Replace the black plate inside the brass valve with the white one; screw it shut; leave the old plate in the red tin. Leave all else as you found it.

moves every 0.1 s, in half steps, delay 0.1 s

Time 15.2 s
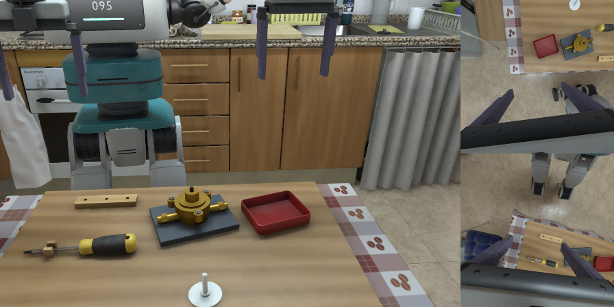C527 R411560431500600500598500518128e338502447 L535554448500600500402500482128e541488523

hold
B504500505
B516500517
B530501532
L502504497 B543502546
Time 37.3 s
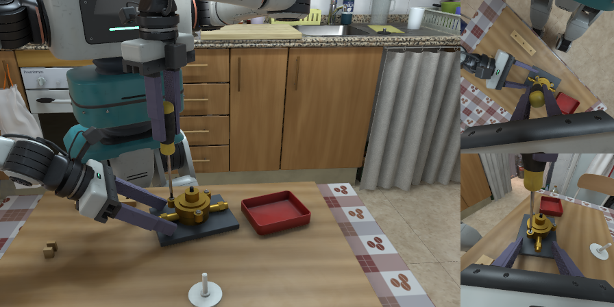C527 R471613403575560528535500406076e351544390 L472572410500600499536501593028e531515455

L500506500502382501500
L500506500500380500500
L500506500499382502500e502484505
L500506500501382503500
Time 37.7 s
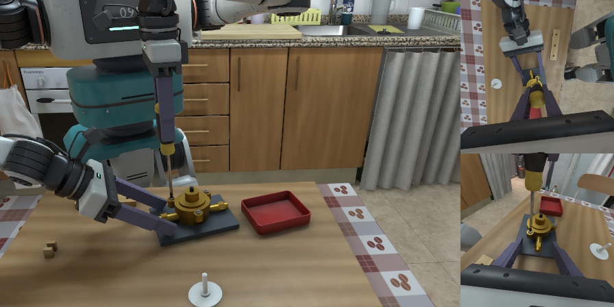C527 R471613403575560528535500406076e351544390 L472572410501600499459501591028e531512455

L500506500502382501500
L500506500502382501500e498484504
L500506500500382500500
L500506500500382500500
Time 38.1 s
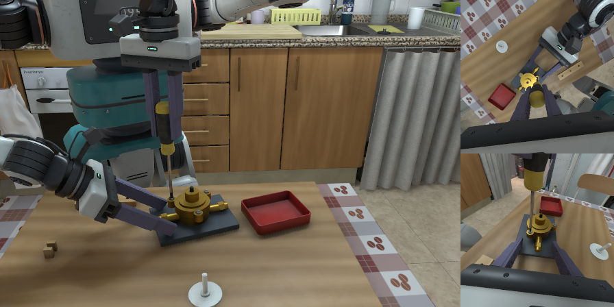C527 R471613403575560528535500406076e351544390 L472571410500600499401500514028e531507457

L500506500502382501500e496484503
L501506498501382503500
L500506500500386500500
L500504500500400500500e494480504
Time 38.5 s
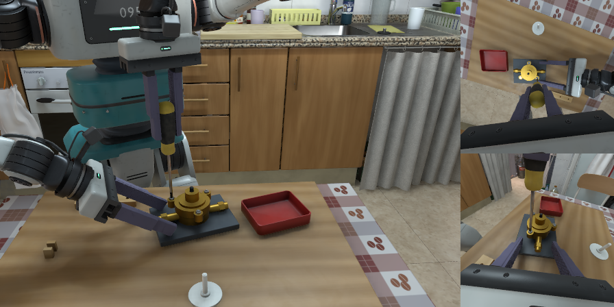C527 R471613403575560528535500406076e351544390 L472571410500600499420500440028e531505457

L501496498502440501500
L501490498502484501500
L500488500500536500500
L500494500500578500500
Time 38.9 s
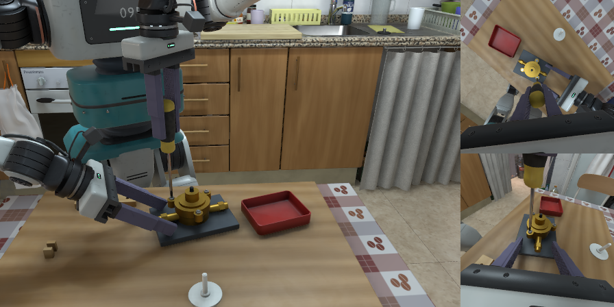C527 R471613403575560528535500406076e351544390 L472570410500600500437500423028e530502458

L501500498500602500500e502512496
L501502498500612500500
L501500498501616498500
L501500498501616498500
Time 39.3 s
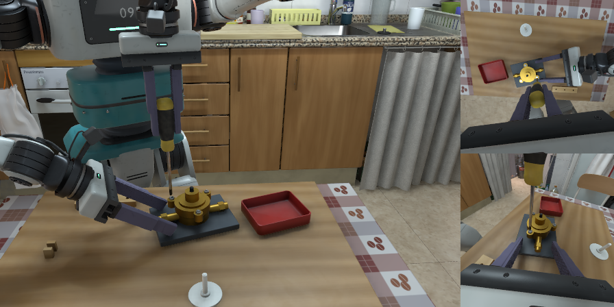C527 R471613403575560528535500406076e351544390 L472570410500600500400500495028e531506457

L501502498500616500500e504516497
L501502498500616500500
L501500498500618500500
L501500498498618499500e500514496
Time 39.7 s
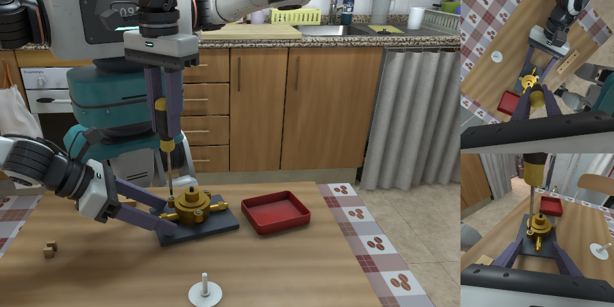C527 R471613403575560528535500406076e351544390 L472570410500600500434500575028e531510456

L501502498500616500500
L501500498500616500500e501510498
L500502500500616500500
L500500500498618499500
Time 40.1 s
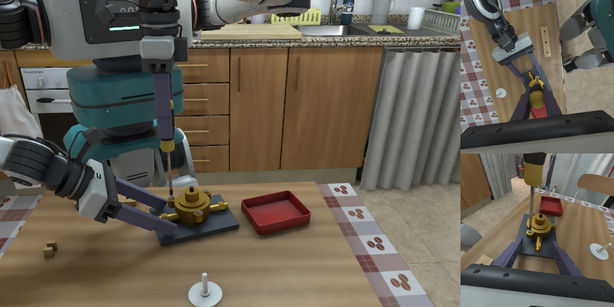C527 R471613403575560528535500406076e351544390 L472570410500600500506500600028e531513455

L501500498498618499500e499510497
L501502498501616498500
L499502497501616498500
L499500497500618500500e499508497
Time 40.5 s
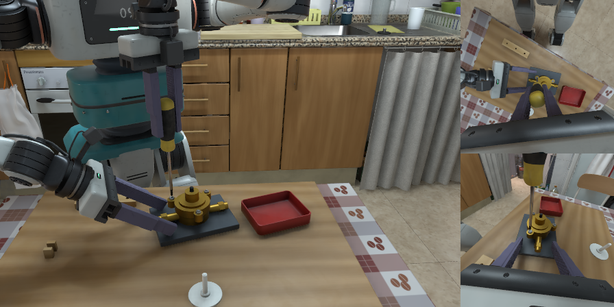C527 R471613403575560528535500406076e351544390 L472570410500600499588500548028e531516454

L501500498500618500500
L500500500500614500500
L500502500500608500500
L501502498500594500500e500502500
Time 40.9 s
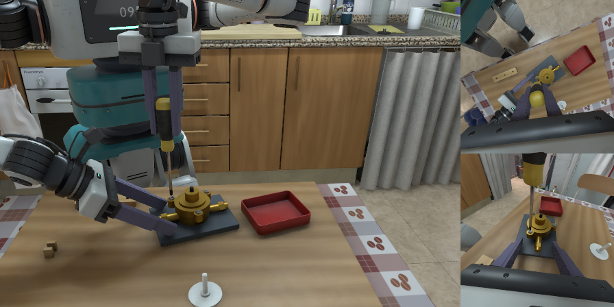C527 R471613403575560528535500406076e351544390 L472570410500600499593500464028e531519454

L501508498500556500500
L501514498500512500500
L501512498502462501500
L501506498502420501500
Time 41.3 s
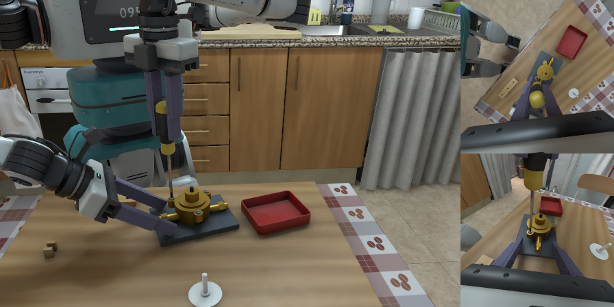C527 R471613403575560528535500406076e351544390 L472571410500600499585500447028e531519454

L500506500500396500500
L500506500500386500500e503488504
L501506498502382501500
L501506498502382501500
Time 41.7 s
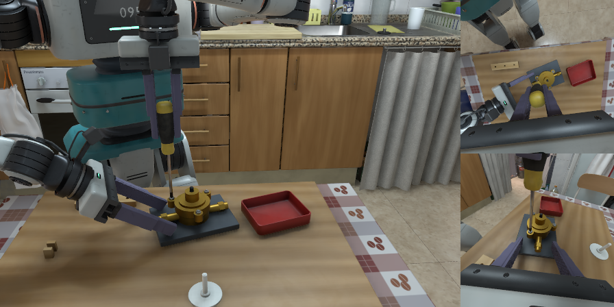C527 R471613403575560528535500406076e351544390 L472571410500600499597500523028e531518454

L500506500500382500500
L500506500500380500500e503490504
L503506499501380503500
L503506499501380503500
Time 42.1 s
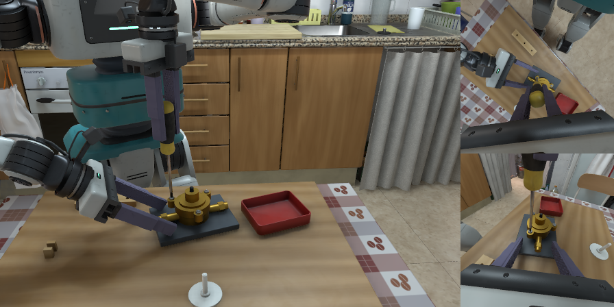C527 R471613403575560528535500406076e351544390 L472571410500600499543501590028e531516455

L500506500500382500500e499488502
L500506500500382500500
L500506500502380501500
L501506498502380501500e500484504
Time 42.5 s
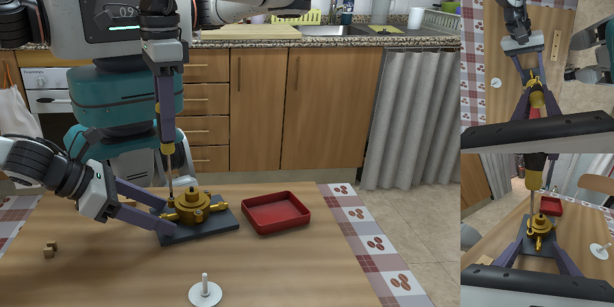C527 R471613403575560528535500406076e351544390 L472571410500600499446501584028e532513455

L500506500502382501500
L500506500500382500500
L500506500502380501500
L501506498502380501500e496482503
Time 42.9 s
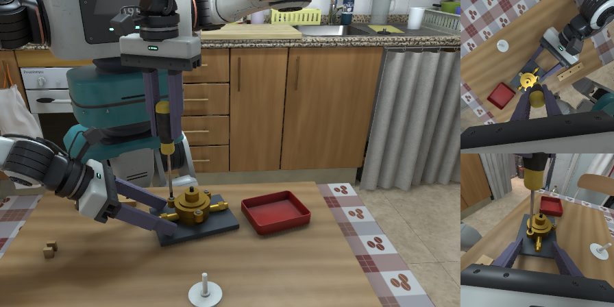C527 R471613403575560528535500406076e351544390 L472571410500600499402500522028e532510456

L500506500502382501500
L500506500500382500500
L500506500500390500500e495484502
L500506500502406501500
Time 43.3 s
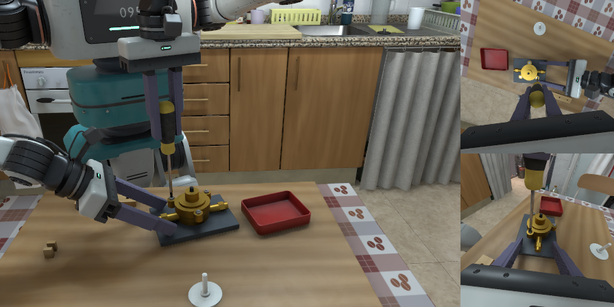C527 R471613403575560528535500406076e351544390 L472571410500600499422499438028e531507457

L501506498502442501500
L500506500
hold
L500506500500498500500
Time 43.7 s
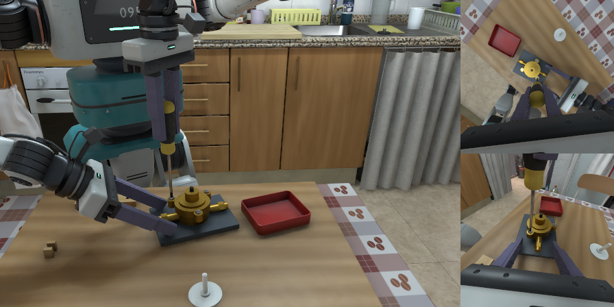C527 R471613403575560528535500406076e351544390 L472571410500600499447499415028e531504457

hold
hold
L501496498502494501500
L501488498502496501500
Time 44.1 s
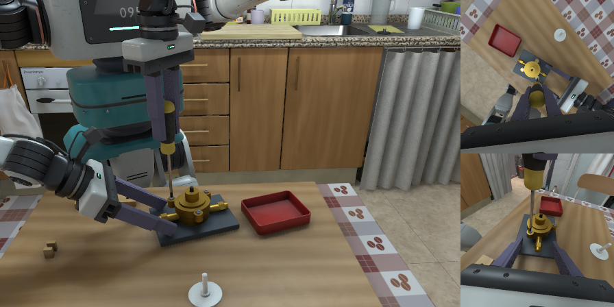C527 R471613403575560528535500406076e351544390 L472571410500600499449499414028e531504457

L500488500500536500500
L500496500500580500500e499506497
L501500498501604498500
L501500498501614498500
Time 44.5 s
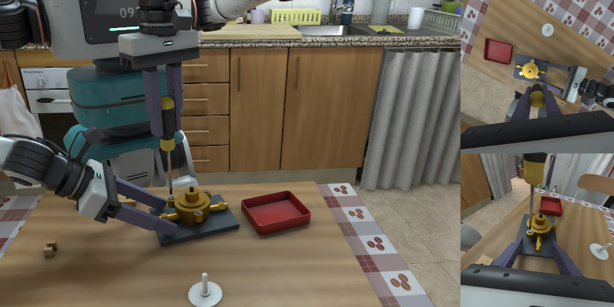C527 R471613403575560528535500406076e351544390 L472569410500600500420500440028e531505457

L500502500500616500500e501518494
L501502498500616500500
L501502498500616500500
L501500498500616500500e503510499
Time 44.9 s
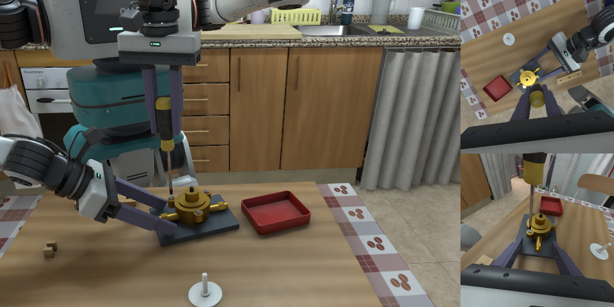C527 R471613403575560528535500406076e351544390 L472570410500600500403500525028e531509456

L501500498500618500500
L501500498498618499500
L501502498499616497500
L501502498501616498500e499510497
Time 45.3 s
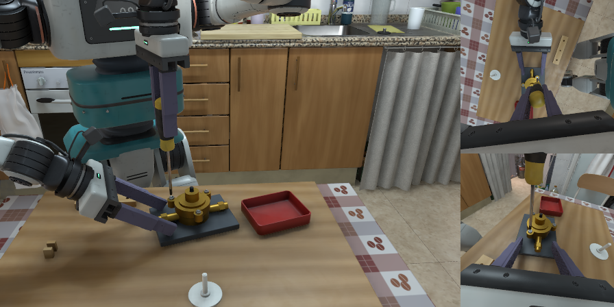C527 R471613403575560528535500406076e351544390 L472570410500600499459501591028e531512455

L501500498500618500500
L501500498500618500500
L501502498500616500500e499510497
L499502497500616500500
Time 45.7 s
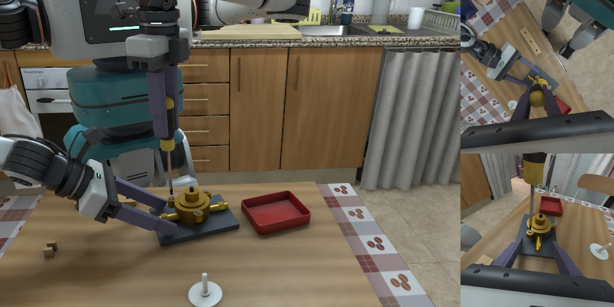C527 R471613403575560528535500406076e351544390 L472570410500600500547500589028e531515455

L501500498500616500500
L500500500500616500500e497510496
L500502500500618500500
L501502498500616500500e500502500
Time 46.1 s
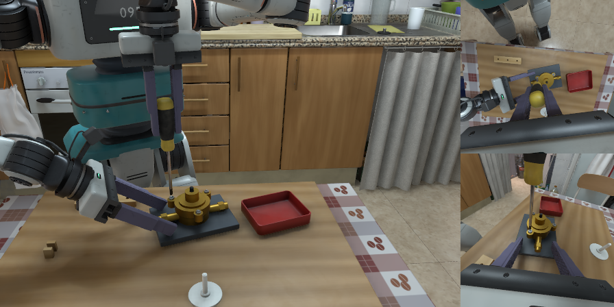C527 R471613403575560528535500406076e351544390 L472570410500600500600500508028e531518454

L499500497500610500500
L499500497500598500500
L500510500500560500500
L500516500500514500500
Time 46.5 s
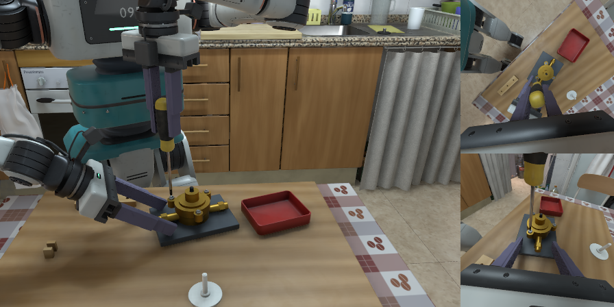C527 R471613403575560528535500406076e351544390 L472570410500600500584500445028e531519454

L501510498500462500500
L501506498500422500500
L501506498500398500500e503492504
L501506498500386500500
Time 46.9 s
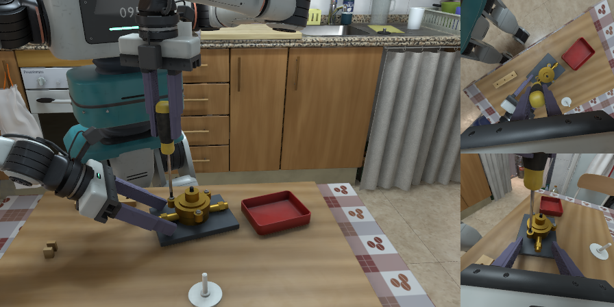C527 R471613403575560528535500406076e351544390 L472571410500600499598500478028e531520454

L503506499502380501500
L503506499502380501500
L502506501500380500500e504488504
L500506500500380500500
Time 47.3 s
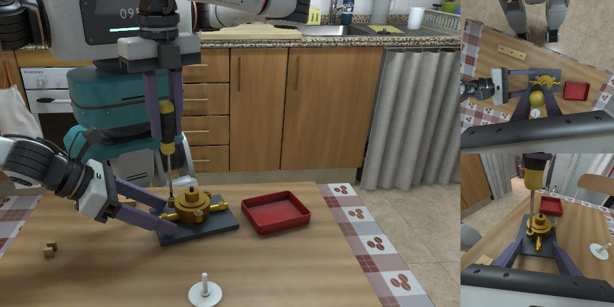C527 R471613403575560528535500406076e351544390 L472571410500600499570501571028e531517454

L501506498502382501500
L501506498502382501500
L500506500502380501500e501488503
L500506500500380500500
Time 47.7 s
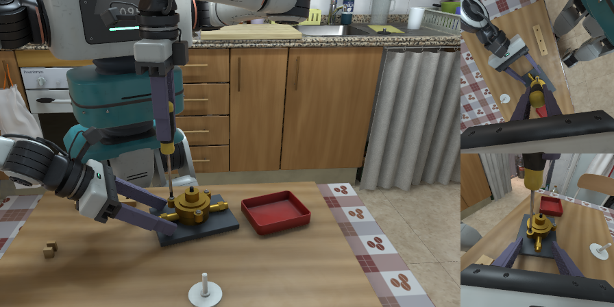C527 R471613403575560528535500406076e351544390 L472571410500600499500501600028e531516455

L500506500500380500500
L500506500501380503500
L501506498501382503500e504484506
L501506498501382503500
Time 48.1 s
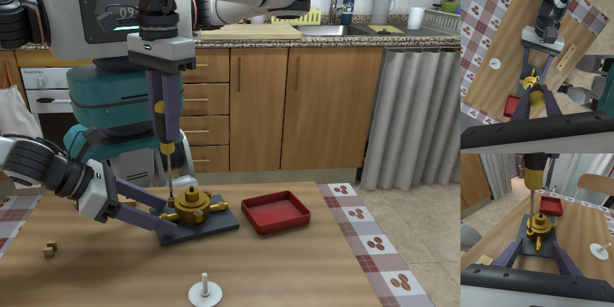C527 R471613403575560528535500406076e351544390 L472571410500600499415501553028e531512455

L499506497502380501500
L498506499500380500500
L498506499500380500500e498484504
L499506497499382502500
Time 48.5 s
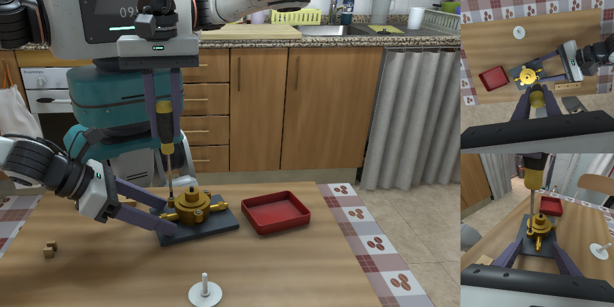C527 R471613403575560528535500406076e351544390 L472571410501600499406501466028e531509456

L500506496501390503500
L500506496501404503500
L501506498499442502500
hold
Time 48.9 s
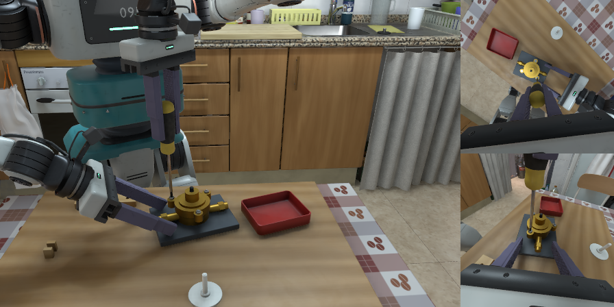C527 R471613403575560528535500406076e351544390 L472571410500600500446500416028e531507456

hold
hold
L501496498500492500500
L500488500500494500500e500486504
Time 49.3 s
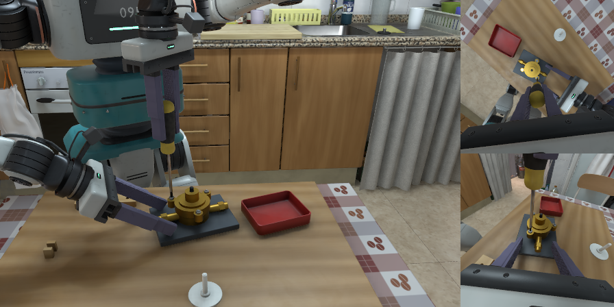C527 R471613403575560528535500406076e351544390 L472571410500600500448500415028e531507456

L500488500500534500500e501494503
L501496498500580500500e503508499
L501500498500606500500
L501500498500614500500
